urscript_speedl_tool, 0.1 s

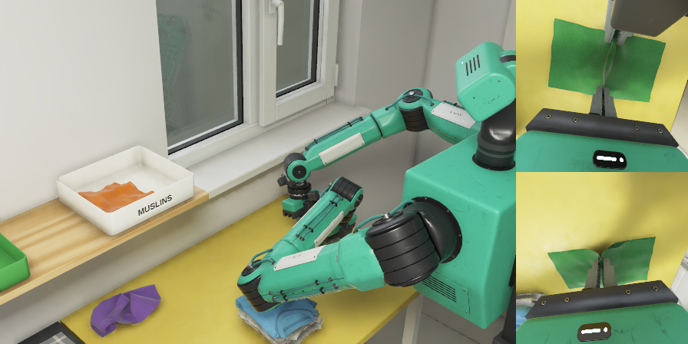R 137 1080 1549, 14 98 -16, 74 1 67, 8. L 199 1080 1471, -15 98 16, 75 1 66, 2. Base. Camera 1907, 0 49 87, 100 0 0

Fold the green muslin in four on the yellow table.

speedl(in_tool([0.000, 0.000, 0.000, 0.00, 0.00, 0.00]), a=5) # right
rq_move(245) # right
speedl(in_tool([-0.001, 0.005, -0.002, 0.00, 0.00, 0.00]), a=5) # left
rq_move(176) # left
set_base([0.000, 0.000, 0.00])
